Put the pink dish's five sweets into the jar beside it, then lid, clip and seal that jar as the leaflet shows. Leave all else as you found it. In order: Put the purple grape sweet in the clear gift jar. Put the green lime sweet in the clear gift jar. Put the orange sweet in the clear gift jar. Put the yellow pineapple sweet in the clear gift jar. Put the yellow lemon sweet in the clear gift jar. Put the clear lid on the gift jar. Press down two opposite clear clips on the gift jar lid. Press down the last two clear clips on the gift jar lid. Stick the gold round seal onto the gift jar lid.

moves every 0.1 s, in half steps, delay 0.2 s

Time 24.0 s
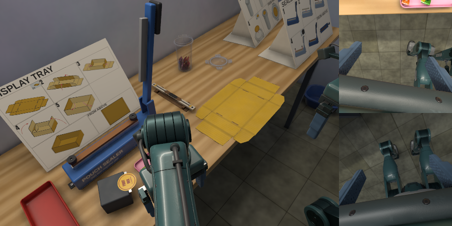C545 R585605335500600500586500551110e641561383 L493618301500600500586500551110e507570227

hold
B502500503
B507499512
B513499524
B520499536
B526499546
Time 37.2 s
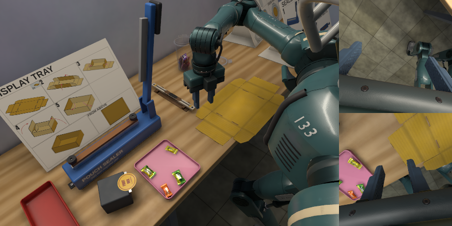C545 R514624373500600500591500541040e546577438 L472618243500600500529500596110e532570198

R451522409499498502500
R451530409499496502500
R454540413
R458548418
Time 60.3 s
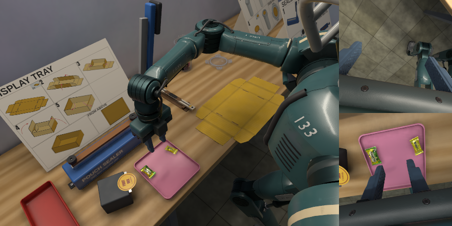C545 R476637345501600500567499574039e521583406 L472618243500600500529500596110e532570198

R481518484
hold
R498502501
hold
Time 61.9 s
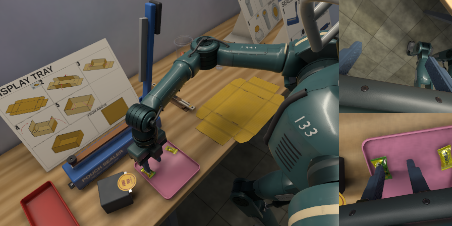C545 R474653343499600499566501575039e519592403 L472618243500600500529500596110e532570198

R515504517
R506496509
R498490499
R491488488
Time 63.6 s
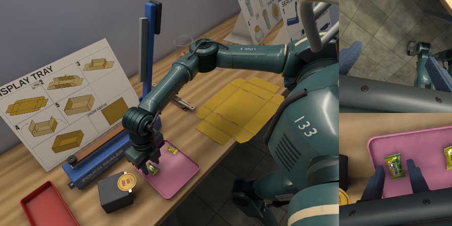C545 R472655341500600500564500577039e518593400 L472618243500600500529500596110e532570198

hold
R500500500500500500477
R500500500
hold
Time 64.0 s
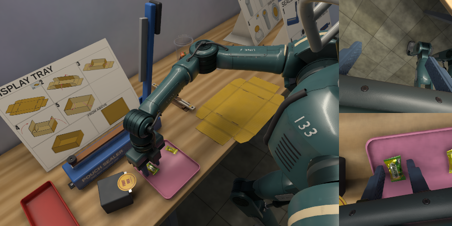C545 R472656341500600500564500577036e518593400 L472618243500600500529500596110e532570198

hold
hold
hold
R500486500
R503460503
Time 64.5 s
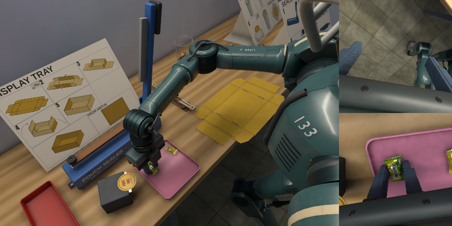C545 R472656341500600500564500577026e518593400 L472618243500600500529500596110e532570198

R514436515500504500500
R531422531500506500500
R546426548499508498500
R557438559499510498500
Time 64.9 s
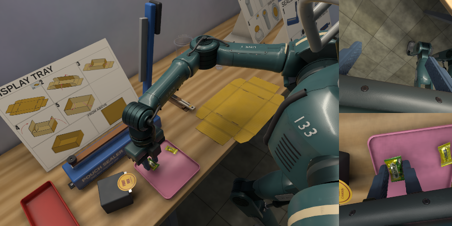C545 R474646343499600500565500576026e520586405 L472618243500600500529500596110e532570198

R567452567499510498500e547468579
R573464574499510498500
R574472576499510498500
R574476576501510498500
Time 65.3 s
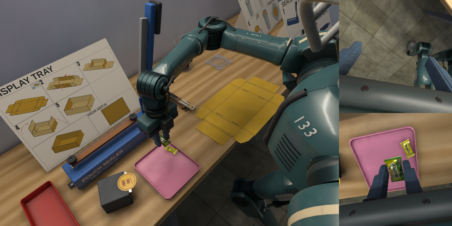C545 R487633357499600500570501571026e530580422 L472618243500600500529500596110e532570198

R574476576501510498500
R574474576499510498500
R572474576499510498500
R574476578499508498500
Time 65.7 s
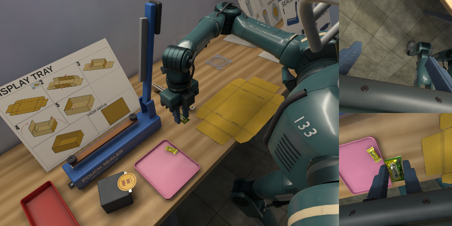C545 R502628373499600500575501566026e546579438 L472618243500600500529500596110e532570198

R570476579499508498500e600496550
R564474585501510498500
R549476593501512498500
R533478601500510500500
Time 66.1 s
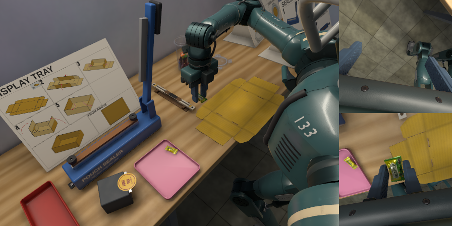C545 R517622390500600499580501561026e567578450 L472618243500600500529500596110e532570198

R515478606500510500500
R499480606502510499500
R484482605502510499500
R474486606502510499500
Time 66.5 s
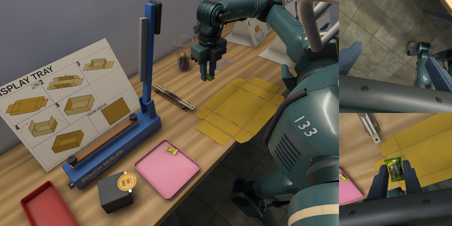C545 R523617412500600499584501554026e584582454 L472618243500600500529500596110e532570198

R472486605502510499500
R470486605502510499500e496496499
R470486605502510499500e491490498
R470488607502510499500
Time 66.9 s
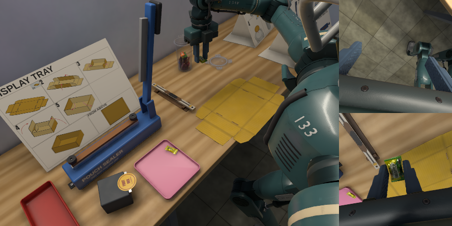C545 R518614435500600500588500548026e586582454 L472618243500600500529500596110e532570198

R470492605502508501500
R468496606502508501500
R470500605502510501500
R470504605502510499500
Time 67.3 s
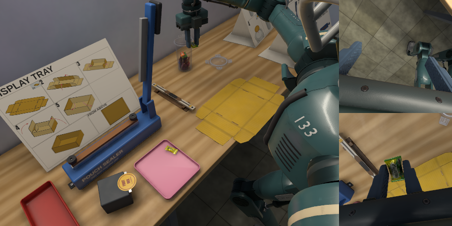C545 R511611457500600499591500541026e581581453 L472618243500600500529500596110e532570198

R472506592502508499500
R479506570504506501500
R487506545504504501500
R493504520
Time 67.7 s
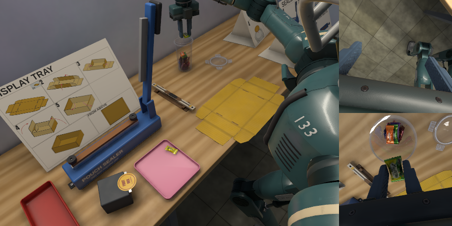C545 R505612477500600499594500535026e571579451 L472618243500600500529500596110e532570198

hold
hold
hold
R500518500
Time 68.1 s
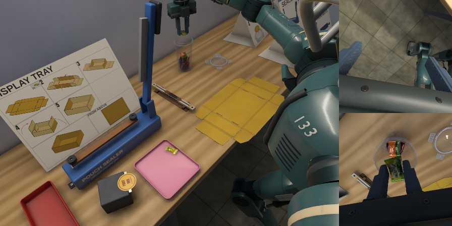C545 R504612481500600500594500534026e569579450 L472618243500600500529500596110e532570198

R500536500
R500548500
R500552500
R500554500
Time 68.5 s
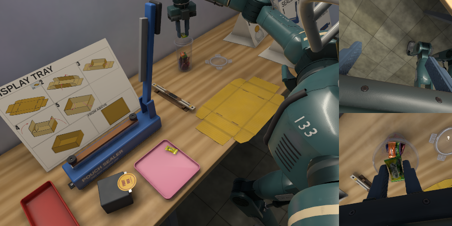C545 R504617481500600500594500534026e570581451 L472618243500600500529500596110e532570198

R500552500
R500546500
R500536500500500500510
R500520500500500500509
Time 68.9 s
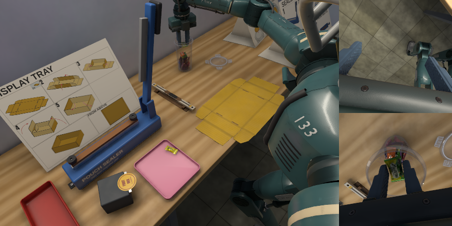C545 R504629481500600500594500534026e572586452 L472618243500600500529500596110e532570198

hold
hold
R500496500
R500472500
